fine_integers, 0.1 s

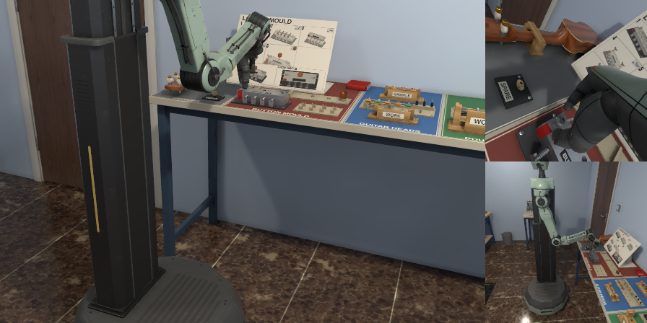R 85 538 66, 0 0 -100, -54 84 0, 22, tips 20 27 148, 20 86 150, 8 51 89, -13 48 80. Base. Camera 758 -1225 555, -33 86 -40, 93 36 2
8535,53788,6587,8898,-30127,21,2242,1952,2696,14830,1955,8555,14972,827,5141,8886,-1340,4824,7976,0,0,0

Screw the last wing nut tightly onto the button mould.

9140,53495,7148,8893,-30127,15,2181,1970,2656,14832,1937,8566,14942,823,5192,8982,-1338,4825,7988,2,0,-6
